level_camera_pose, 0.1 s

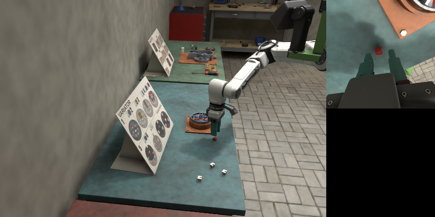R 257 749 1226, 3 100 -2, 50 0 87, 31. Base. Camera 799, 0 46 89, 100 -1 0
R564687556503600498550500587031 B500500500

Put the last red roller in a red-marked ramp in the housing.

R564688556500600500554500584031
